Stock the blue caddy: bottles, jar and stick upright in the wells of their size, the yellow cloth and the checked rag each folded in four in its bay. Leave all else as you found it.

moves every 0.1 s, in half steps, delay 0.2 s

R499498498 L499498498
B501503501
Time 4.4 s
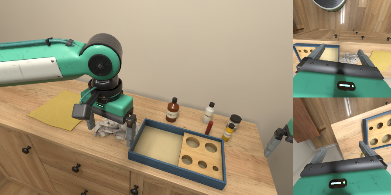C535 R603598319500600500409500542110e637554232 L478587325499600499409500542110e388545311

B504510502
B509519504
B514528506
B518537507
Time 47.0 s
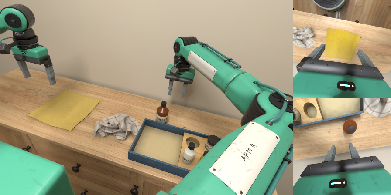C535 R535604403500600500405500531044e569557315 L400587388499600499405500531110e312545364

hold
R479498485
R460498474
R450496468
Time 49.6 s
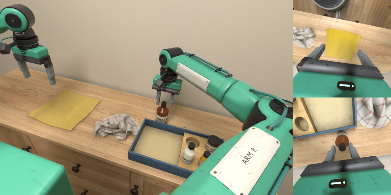C535 R522613395500600500405500531044e570560314 L400587388499600499405500531110e312545364

R499498498
hold
R499498498500500500496
hold
R501498498500500500496
R501498498500500500496
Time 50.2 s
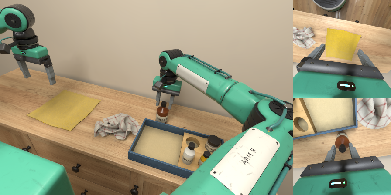C535 R522614395500600500405500531043e570561314 L400587388499600499405500531110e312545364

R499498498502500499496
R499498498502500499496
R499498498500500500496
R501498498500500500496
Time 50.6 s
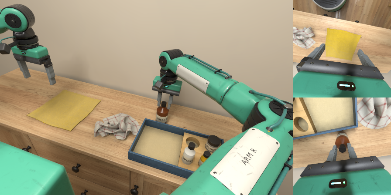C535 R522614395500600500405500531035e570561314 L400587388499600499405500531110e312545364

R499500498500500500496
R499500498500500500496
R499498498500500500496
R501498498500500500496
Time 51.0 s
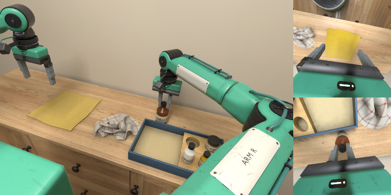C535 R522614395500600500405500531027e570561314 L400587388499600499405500531110e312545364

R501498498500500500496
hold
R501498498500500500496
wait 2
R499470498e495480503
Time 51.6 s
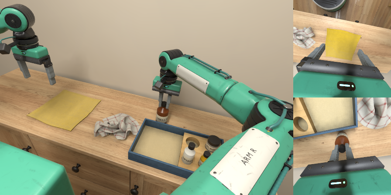C535 R522614395500600500405500531022e570561314 L400587388499600499405500531110e312545364

R499438498
R499408496
R502396493
R512408484
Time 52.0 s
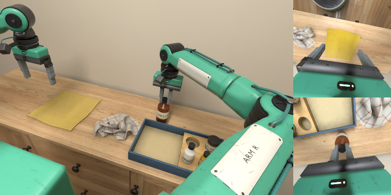C535 R523606395500600500405500531021e570557314 L400587388499600499405500531110e312545364

R525436470
R544472449e533490454
R560494430e546500434 L501498498
R571512417e554516417
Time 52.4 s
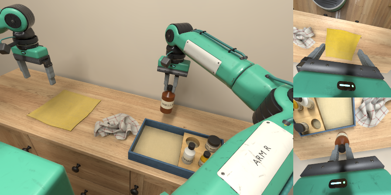C535 R526590391500600500405500531021e571550311 L400587388500600499405500531110e312545364

R576522411e552520409
R573524416
R566522422
R550524439
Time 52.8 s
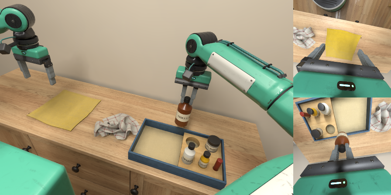C535 R542594374500600501405500531021e582552293 L400587388499600499405500531110e312545364

R534526458
R517526479
R504522493
R499512496
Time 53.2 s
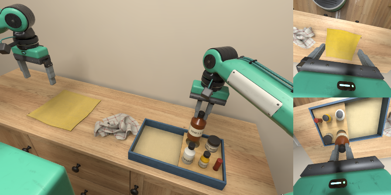C535 R552599363500600500405500531021e589557278 L400587388499600499405500531110e312545364

hold
R499496498
hold
hold
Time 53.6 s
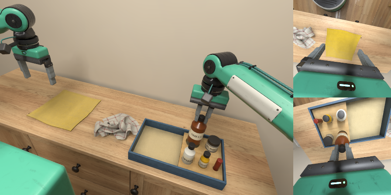C535 R552602362500600500405500531021e589558277 L400587388499600499405500531110e312545364

hold
R498496499
hold
R498496499
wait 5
R498508499
R498516499
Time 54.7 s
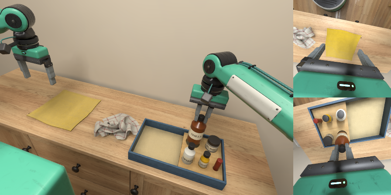C535 R552602362500600500405500531021e589558277 L400587388499600499405500531110e312545364

R499518496
R499516498
R499518498
R499520498
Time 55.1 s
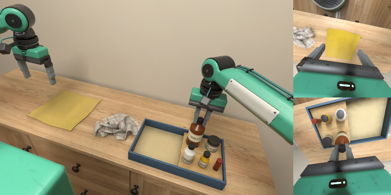C535 R552606362500600500405500531021e589559277 L400587388499600499405500531110e312545364

R499522498
R498520499e499504504
R498512499e498498507
hold
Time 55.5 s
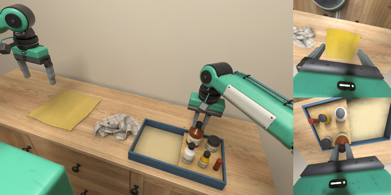C535 R552611362500600500405500531021e590561277 L400587388499600499405500531110e312545364

hold
hold
R499498498500500500521 L498480501500500500460
L497466503500498500460
L495474505500492500460
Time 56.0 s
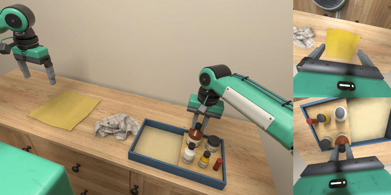C535 R552612362500600500405500531021e590561277 L400587388499600499405500531110e312545364

R499492498 L492494510500480500460
R499470498 L485522523500464500476
R498446499 L480544534500450500500
R492428500 L476558544502440499500
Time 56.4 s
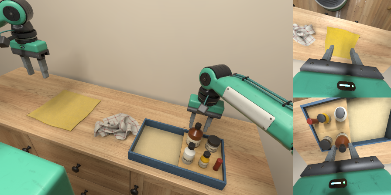C535 R552612362500600500405500531042e590561277 L399583390499600499403500524045e312544364

R483422505500498500500 L474564548502434499500e489520497
R465438509500490500500 L474568548502434499500e491520498
R446466516500478500500 L474568548502434499500e496520501
R422496525500468500500 L476568548502434499500
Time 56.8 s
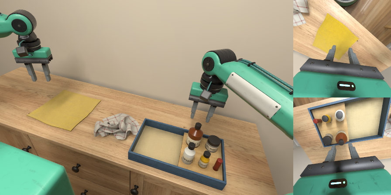C535 R550598363500600500405500531042e589557278 L394594399500600499402499482042e310548363

R404516534500464500500e470492574 L474566548502434499500
R394526537500462500500e464498582 L473568547500434500500
R391528535500460500500e458500584 L475566546501436498500
R390532536500460500500 L480558541502444499500
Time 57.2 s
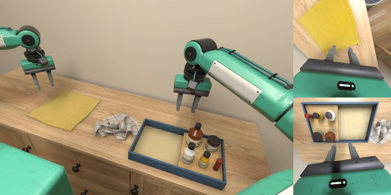C535 R535596368500600500401500510042e584554290 L389609410499600499422499437042e309553363

R391530535500460500500 L482548534502452499500
R391530535501460502500 L488534524502464499500
R391530535502460501500e437510581 L490522515502476499500
R392530537502460501500e432510578
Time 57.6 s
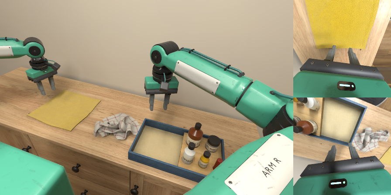C535 R511603376501600499402501480042e574555308 L384623419500600499455499411042e309557365

R392528537501460502500e424514578 L500500500
R391530535500460500500e420516573 L501496498500500500500
R393530535502460499500e417518568
R394530537502462501500e413518563
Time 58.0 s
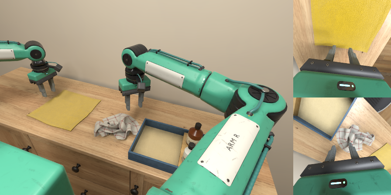C535 R487609384500600499412500452042e559557325 L383626421500600500465500406042e309558365

R392530537501462502500
R392530537501460502500
R393528535502460501500
R399526533502462501500e401516539
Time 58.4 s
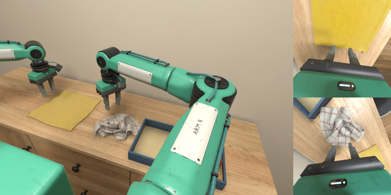C535 R464616392500600499430500429042e540561339 L383626421500600500465500406042e309558365

R405524532502464499500 Le505500505
R422520527502472499500
R441514520502478501500
R462512514501484502500 L501500498
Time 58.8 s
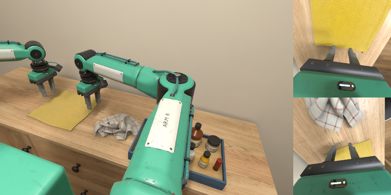C535 R441623400500600499453499412042e519564347 L383626421500600500465500406042e310558365

R475506509501490502500
R486502504
hold
hold
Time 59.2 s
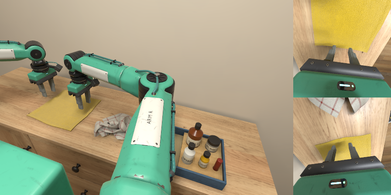C535 R431626403500600499465499406042e508566349 L383626421500600500465500406042e310558365

hold
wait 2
R503496495 L501494496
hold
R503498497
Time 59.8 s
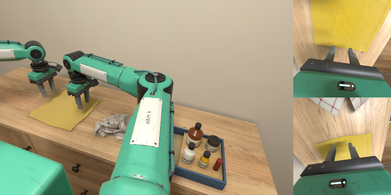C535 R431626404500600500465499406042e507567350 L382626421500600500465500406042e310558365

hold
hold
R498520499500496500500 L495524497500498500500
R496540499 L489548497500496500500
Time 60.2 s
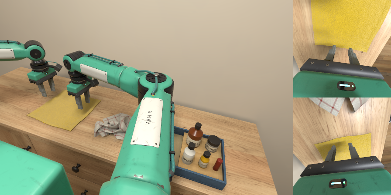C535 R431626403500600500465499406042e508567350 L383625421500600500465500406042e309558365

R496548499500496500500 L487556497500496500500
R496542501502496499500 L491548498502496499500
R499534498 L497536497e505508505
R501522498 L499526496
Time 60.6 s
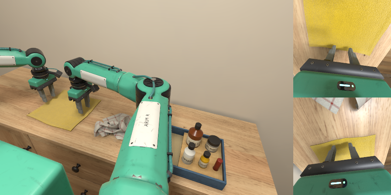C535 R430634404500600499468499405042e506571350 L380635421500600500468500405042e309561364

R501510498 L501512498
R501502498
hold
hold
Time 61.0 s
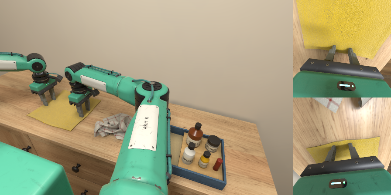C535 R430638404500600500468500405042e506574350 L380639420500600500468501405042e309562365

R501500498500500500490 L501504498500500500490
R501500498500500500490 L501504498500500500490
R501500498500500500490 L499504498500500500490
R501500498500500500490 L499504498500500500490
R501500498500500500490 L499504498501500502490
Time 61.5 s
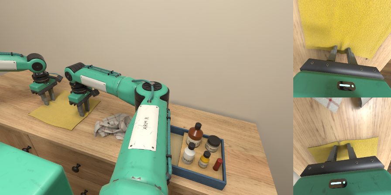C535 R430638404500600500468500405033e506574350 L380640420500600500468500405032e309562365

R502500499500500500490 L499504496501500502490
R502500499500500500491 L501504496500500500493
R501500498500500500494 L501504498498500501494
R501500498500500500495 L499504498
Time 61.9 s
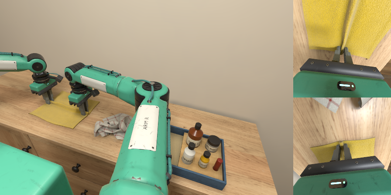C535 R430638404500600500468500405013e506574350 L380640420500600501468501405013e309562365

hold
L499504496500500500500
L499504496500500500490
hold
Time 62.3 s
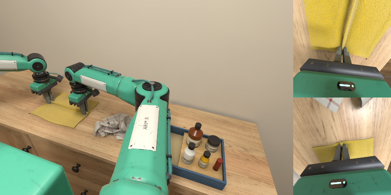C535 R430638404500600500468500405005e506574350 L380639421500600500468500405006e309562365

R501502498500500500490
hold
hold
hold
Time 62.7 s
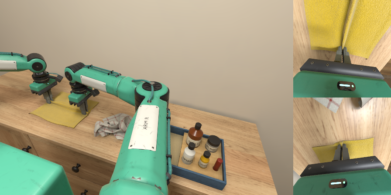C535 R430638404500600500468500405005e506574350 L380639420500600500468500405005e309562365

hold
R506474498 L504476499
R513442501e508468500 L510442499
R524410504504500499500e518446499 L525406502504500499500e507482504
R536394503510500497500e528436495 L536390503510500497500e509466504
R543402505517498495500 L542400503517498495500e509464502
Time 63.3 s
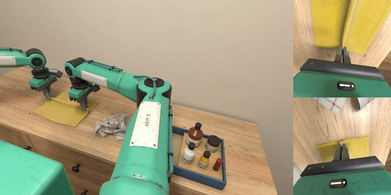C535 R431631405500600500468500405004e507571350 L381632421500600500469500405004e309560365

R546420508523498492500 L545414505523498494500e506468500
R538446504523500492500 L537442500523500492500
R527464493521500492500 L525462493521500492500
R509490471523500492500 L507488471523500492500
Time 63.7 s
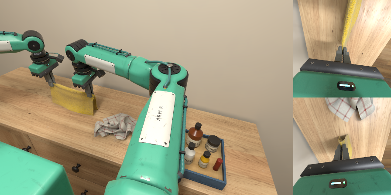C535 R440612406504599514469514406004e515558348 L390612422504599514470514406004e310554365

R493512450525500491500 L493512450527500491500
R482534432528500490500 L482534432528500490500
R477548423526500489500 L475548422527500491500
R477560423515500494500 L475560422517500493500
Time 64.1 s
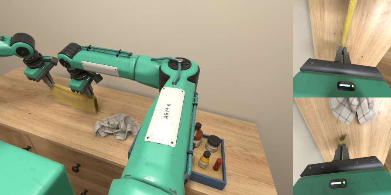C535 R441611399510595531471532410004e521553345 L391612415510595531471532410004e304555359

R478566427e486526508 L478566427
R480566433500500500500e486528508 L480564433
R480558435e484532509 L480558435
R481548437e479528508 L481548439
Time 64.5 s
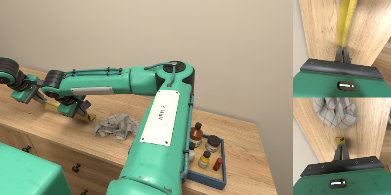C535 R436625383513591540472542414004e520556346 L386625399513591540472542414004e293563347

R483538444 L483538444
R489526458 L487528458
R492516471 L493516473
R498508484 L498508484
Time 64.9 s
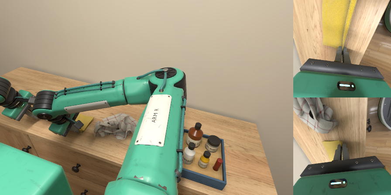C535 R432635371513591540472542413004e516561348 L382635387513591540472542414004e288567340

R500502494
L499498498
R501498498502500499500
hold
hold
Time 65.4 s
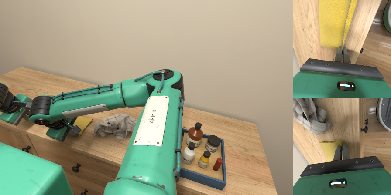C535 R431636369513591540472542413004e515563348 L381637385513591540472542414004e287568338

R502498499500500500540 L501498498502500499540
R502498499500500500540 L501498498500500500540
R501500498500500500540 L501498498500500500534
hold
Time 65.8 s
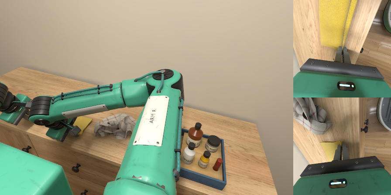C535 R431636369513591540472542414007e515563348 L381637385513591540472542414014e287568338

hold
hold
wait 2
R498498494 L501494498
R497478497 L503474497
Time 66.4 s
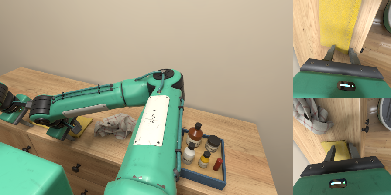C535 R432636369513591540472542414047e515563348 L381637385513591540472542414048e287568338

R496456501500498500500 L505454497501502502500
R494454510496488501500 L513454494501510504500
R490466517492476502500 L519468493500520508500e510484516
R487482522488466501500 L521480494501530512500e514484521
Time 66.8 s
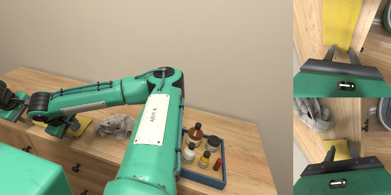C535 R431632369513591540473542413047e515560348 L382632385513591540472542414048e287567338

R484488525484456500500 L521486494502538516500
R479494529482448501500 L522492490503544518500
R478496533480444503500 L526494489501550518500
R476498535480442503500 L532496487501554520500
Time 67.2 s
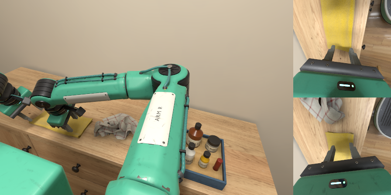C535 R428627374503594534495534406047e518559347 L386627384514592538451539422048e289564342

R477498537480440503500 L536496488501556520500
R476498535480440503500 L536496488501556520500e534480541
R478496535480440501500e467520509 L534498487502556522500e536478542
R478496535480440501500e455520508 L534496487504556522500e538480542
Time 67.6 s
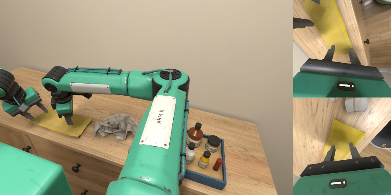C535 R423627382491598518535520408047e517563348 L392626382514593533420531448048e294562349

R478496535480440503500e445522511 L534496487501556520500e538482540
R480496534480442503500 L532498487501556520500e539482537
R482496534480442503500 L532498487501554520500
R485496529484448502500 L528496490503546518500
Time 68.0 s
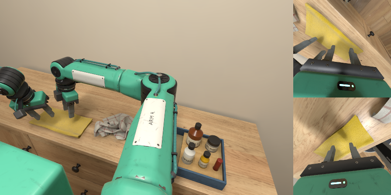C535 R418626390487599496571507430047e508567349 L399626380512595528402517487048e302558357

R488496524488458501500 L525496491502538514500
R492496517492470500500 L516498491501528512500
R494498510494480500500 L512498493500518508500
R499498504498490501500 L507498496501510504500
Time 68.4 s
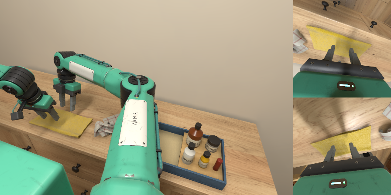C535 R414626397490597479592501461047e493570351 L405626378509596525403504522048e310554364

hold
hold
hold
R498518494500500500500 L498520494500498500500
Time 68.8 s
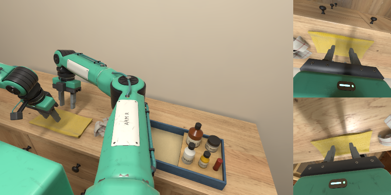C535 R413626399492597475595500470047e488571350 L407626378508597525405500531048e312554366

R496538493500498500500 L498544492e502516506
R495546495 L498550492500498500500
R497540497e487516499 L498542494
R501530496e490512501 L501534496
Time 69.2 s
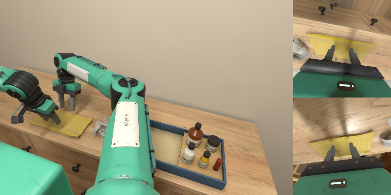C535 R413630398492597475595500470047e488573350 L406631377508597525405500530048e312555367

R501520498 L501524496
R501510498 L501512498
hold
R501502498
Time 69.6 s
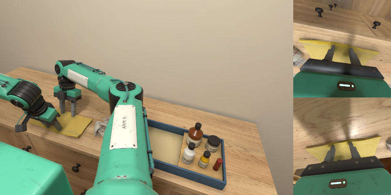C535 R412637398492597475596500470047e487576350 L406638376507597525404500529048e314559368

hold
R501502498500498500490 L501506498500500500490
R501502498500498500490 L501506498500500500490
R501502498500500500490 L499504496498500501490
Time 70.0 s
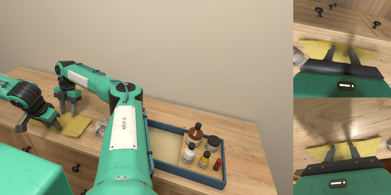C535 R412637398492597475596500470047e487577350 L406638376507596525404500529046e314559368

R501500498500500500490 L499504496498500501490
R501500498500500500490 L499506498500500500490
R501502498500500500490 L501504498500500500490
R501502498500500500490 L499504496498500501491
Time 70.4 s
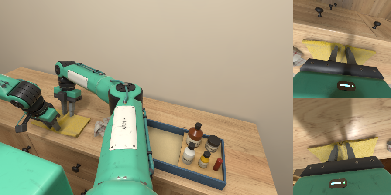C535 R412637398492597475596500471020e486577350 L406638376508596525404500529020e313559368

R501502498500500500491 L499506498498502501491
R501502498500500500494 L499504498500502500494
R501502498500502500495 L499504496500500500494
hold
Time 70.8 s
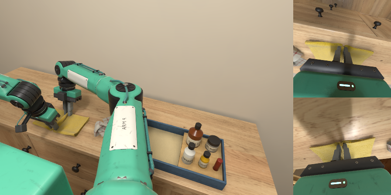C535 R412637398492597475596500471008e486577350 L406638377508596525404500530008e313559368

R501502498500500500500
hold
hold
R501474498504500499500 L501476498502500499500
R502444499506500498500 L501446498504500499500
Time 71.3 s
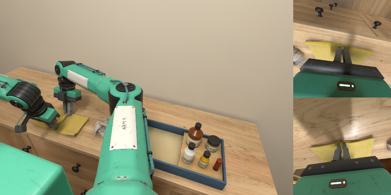C535 R412637398492597475596500471008e486577350 L406638376508596526404501529008e313559368

R501408498508500498500 L501410496508500498500e487460483
R505388497508500498500 L503386495508500498500e490448480
R517378495507500496500e516428500 L517378493508500498500e503446489
R534386497507502496500e528430497 L534386495508500498500e524448504
